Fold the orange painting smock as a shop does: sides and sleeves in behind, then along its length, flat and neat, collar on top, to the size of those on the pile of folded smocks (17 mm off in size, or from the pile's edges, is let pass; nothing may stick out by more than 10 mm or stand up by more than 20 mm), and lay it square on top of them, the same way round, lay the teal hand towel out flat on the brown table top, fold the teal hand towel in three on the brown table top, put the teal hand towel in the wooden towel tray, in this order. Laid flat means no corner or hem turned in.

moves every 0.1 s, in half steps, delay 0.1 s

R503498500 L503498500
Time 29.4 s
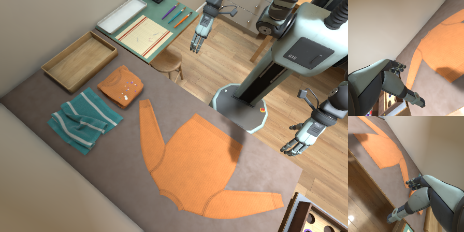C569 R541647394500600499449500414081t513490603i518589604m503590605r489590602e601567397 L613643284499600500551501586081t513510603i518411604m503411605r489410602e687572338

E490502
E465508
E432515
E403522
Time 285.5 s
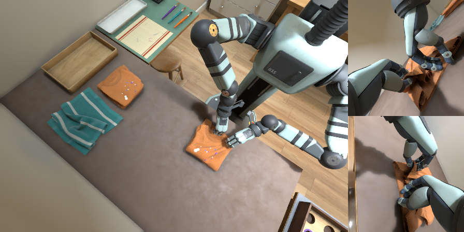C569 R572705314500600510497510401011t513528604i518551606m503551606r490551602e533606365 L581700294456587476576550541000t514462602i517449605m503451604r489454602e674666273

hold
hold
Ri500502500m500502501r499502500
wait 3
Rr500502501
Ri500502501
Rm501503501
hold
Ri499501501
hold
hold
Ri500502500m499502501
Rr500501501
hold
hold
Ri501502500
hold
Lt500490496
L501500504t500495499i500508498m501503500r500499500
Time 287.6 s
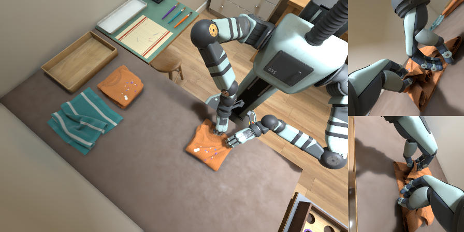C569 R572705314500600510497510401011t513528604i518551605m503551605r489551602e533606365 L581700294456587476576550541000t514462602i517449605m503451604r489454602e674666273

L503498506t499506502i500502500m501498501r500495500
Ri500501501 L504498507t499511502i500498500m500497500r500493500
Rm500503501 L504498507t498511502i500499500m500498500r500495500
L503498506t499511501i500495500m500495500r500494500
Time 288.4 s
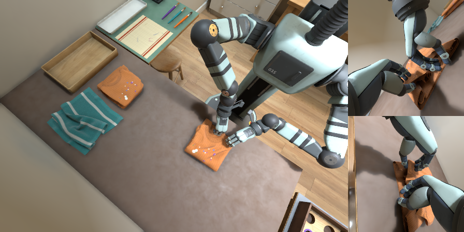C569 R572705314500600510497510401011t513528604i518551605m503551605r489551602e533606365 L582700296456587476576550541020t513477604i518444605m503444605r489444602e674668274

L503498506t500505500i500495500m500495500r500495500
L503498506m500496500
L504498507
L507498510
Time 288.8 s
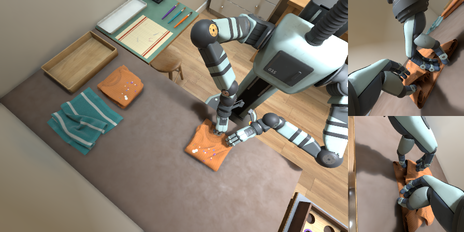C569 R572705314500600510497510401011t513528604i518551605m503551605r489551602e533606365 L583700296456587476576550541029t512481604i518440605m503440605r489440603e673669274

L508496514
L510496518
Rm500502501 L510496516500498500500
L507496510
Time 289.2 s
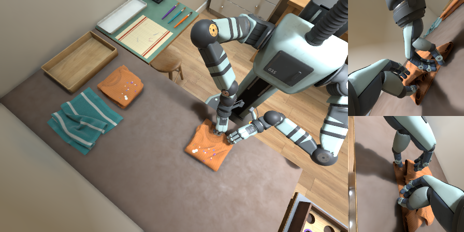C569 R572705314500600510497510401011t513528604i518551605m503551605r489551602e533606365 L585699299456587477576550541030t512482604i518439605m503439605r489439603e672672276

hold
hold
L500500500
R500506506r500502501 Le504500499
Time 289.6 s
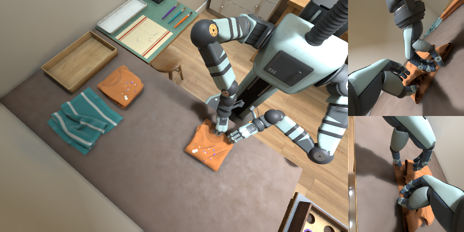C569 R572705314500600510497510401011t513528604i518551605m503551605r489551602e533606365 L585699300456587476576550542030t512482604i518439605m503439605r489439603e671674278

R500500506i499502500e494506506 L501496504501502496500t500499500i500501500m500501500e508500497
R501492507500502500500t500499500i499503500m499504501r500504500 L501492507503504492500t500498500i500502500m500502500r500502500e511494492
R500486508497502500500 L503492508504504490500t500497500m500501500
R499482507494502500500i500501500m500502500 L501490513507506490500t500501500i500500501e520472480
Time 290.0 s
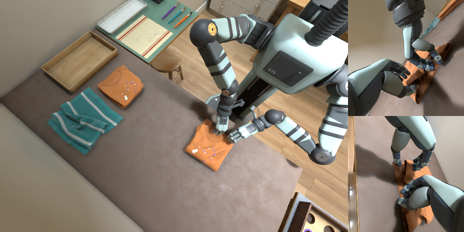C569 R572704314500600509497509401013t513527605i517553605m503553606r489553603e533606366 L585698300459589479579546541028t512481604i518440605m503441605r489440603e672674278

R500482506494502500500t500499500i501499500m500499499r500499500 L501488513507506490500t500499500i500501500e541470479
R501486504 L506494506503504492500t501491498i500505499m500503499e534466477
L507500504501502496500t500498500i500503499m500501500e506452472
Rm500499500 L504500507t501492499i500505499m500502500e486442469
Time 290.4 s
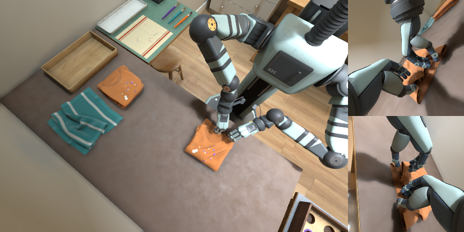C569 R572701315500600507496507400014t513526604i518552605m503553605r489554602e532604369 L586697301465592483583539540021t513477604i518443605m503442605r489441602e677668273

Lt500504501i500498500m500500501e480440472
L504502507e479442479
L504502507501500499500i500497501e480444480
Le483446483
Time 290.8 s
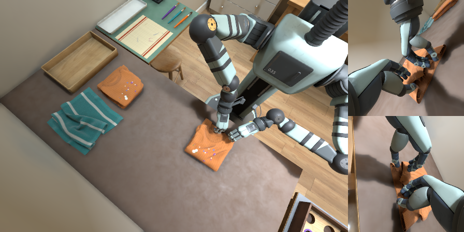C569 R572701315500600507496507400014t513526604i518552605m503553605r489553602e532604369 L586697301465592483583539540023t513478604i518443605m503442606r489441602e673654267

L504502504e482450487
L504504504e480454491
Le480456494
L504502504e480458497
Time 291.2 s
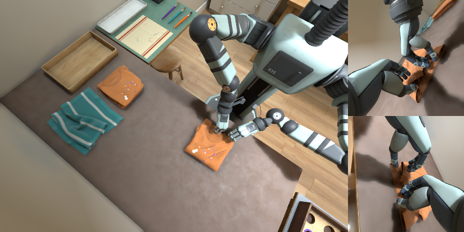C569 R572701315500600507496507400014t513526604i518552605m503553605r489553602e532604369 L585697301465592483583539540024t513479604i518442606m503442606r489441602e667639264

L504502504e479462501
Le476462501
L503502503e476462504
L504502501500500497500e479462504
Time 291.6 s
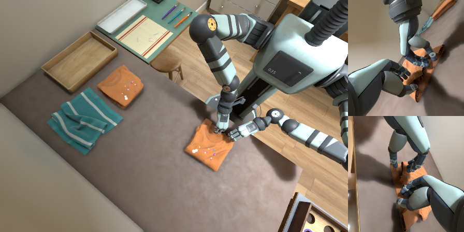C569 R572701315500600507496507400014t513526604i518552605m503553605r489553602e532604369 L586697302464592483582540540024t513479604i518442606m503442606r489441602e663632264

Re500500497 Le476466507
Le469468511
L504504501e467470513
Le466466514
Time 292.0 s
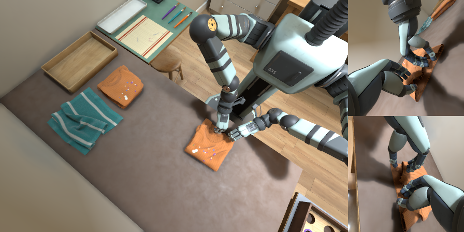C569 R572701315500600507496507400014t513526604i518552605m503553605r489553602e532604369 L586697302465592483583539540024t513479604i518442606m503442606r489441602e655622267

Le462464518
R501498501 L503500500e459462521
R500496503497500500500t500498500i500502500m500502500r500502500 L503500500500500497500i500501500m500501500r500502500e460466523
R493488507489502500500 L500498503504502490500t500499500e482480513
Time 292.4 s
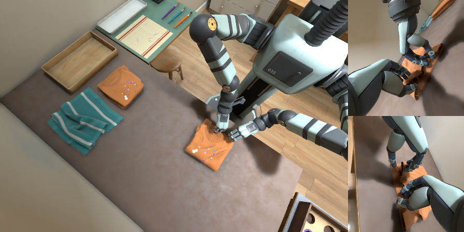C569 R572701315500600506496506400014t513526604i518552605m503553605r489553602e532604369 L586697302465592483583539540024t513479604i518442606m503442606r489441602e649616270

R487484510480506500500 L499496507509504483500t500498500i500502500m500502500r500503500
R483484511476506501500t500497500i500503500m500503500r500502500 L499498507507506482500t500496499i500503499m500502499
R480488511473506501500t500498500i500502500m501501500 L499498507506506483500t500491498i500506499m500503499
R480490511472506503500t500496500i500504500m501503500r500503500 L499498507506504486500t500498500i500502500m500501500e506490500
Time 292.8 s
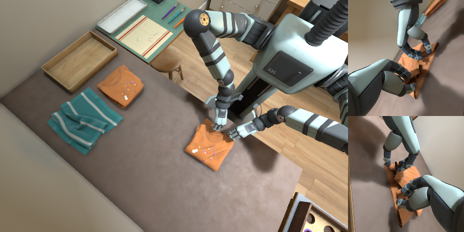C569 R568698317499600491492491401019t513524604i518555605m503555605r489556602e528606377 L586697303475596489588527539020t513477604i518445605m503444605r489444602e646611273

R482492510472506503500t500499500i500501500m500501500r500501500 L497498506506504486500t500498500i500502500m500501500r500502500
R482494507472506500500t500496500i500504500m500504500r500504500 L497498506507504484500t500503501i500499500
R480496506472506500500t500499500i500501500m500501500r500501500 L496498507507504482500t500499501i500501500m500503500r500503500
R480498503472506503500t500496500i500504500m500504500r500504500 L493500507507504479500t500498500i500502500m500501500
